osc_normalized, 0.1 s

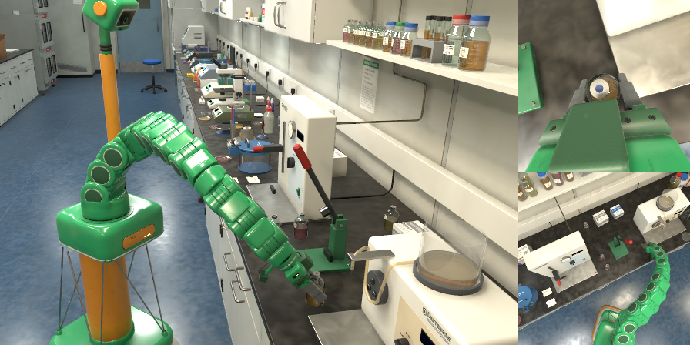R 907 12 60, 54 40 -74, 61 -79 1, 54. Camera 1360 -994 810, -51 79 -35, 84 55 2

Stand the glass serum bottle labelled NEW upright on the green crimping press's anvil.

[-0.083, 0.081, 0.031, 0.002, -0.003, 0.012, 0.07]
